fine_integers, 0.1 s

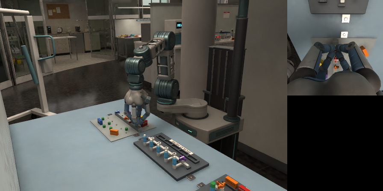R 474 60 48, 0 0 -100, 73 -68 0, 8, tips 0 -13 157, 14 0 157, 0 14 157, -13 0 157. Base. Camera 928 916 502, -47 -82 -32, -86 51 -3
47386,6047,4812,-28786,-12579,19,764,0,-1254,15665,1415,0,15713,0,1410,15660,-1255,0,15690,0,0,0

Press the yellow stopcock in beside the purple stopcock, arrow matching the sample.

47381,6513,7517,-28203,-13840,17,0,0,-245,15148,-418,0,14677,0,-323,14685,392,0,14730,-2,1,2
